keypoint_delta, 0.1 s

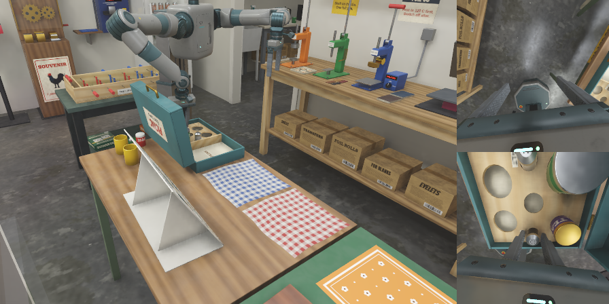R -231 673 1500, -7 98 16, -91 0 -42, 43. L 251 434 1699, 0 100 0, -43 0 -90, 128. Base. Camera 1526, 1 48 88, 100 -2 0

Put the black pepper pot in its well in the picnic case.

R500499500504499502496499498 L500500500500500500500500500 B500500500
